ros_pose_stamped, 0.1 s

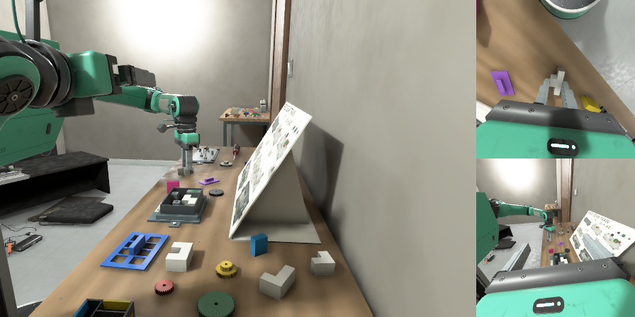R 478 -234 1116, 10 99 -7, 99 -9 14, 110. L 466 301 833, 0 1 -100, -57 82 1, 25. Base. Camera 696 -688 1124, -5 97 -25, 100 6 2
right_pose: {position: {x: 0.4775, y: -0.2336, z: 1.1159}, orientation: {x: -0.506, y: -0.528, z: -0.535, w: 0.423}}
right_gripper: {position: 0.1100}
left_pose: {position: {x: 0.4656, y: 0.3007, z: 0.8328}, orientation: {x: 0.299, y: -0.954, z: -0.004, w: 0.000}}
left_gripper: {position: 0.0245}
base: {forward: 0.0000, left: 0.0000, turn_left: 0.000}

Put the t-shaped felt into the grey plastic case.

right_pose: {position: {x: 0.4776, y: -0.2334, z: 1.1160}, orientation: {x: -0.506, y: -0.528, z: -0.535, w: 0.422}}
left_pose: {position: {x: 0.4651, y: 0.3004, z: 0.8379}, orientation: {x: 0.298, y: -0.954, z: -0.003, w: 0.000}}
left_gripper: {position: 0.0185}
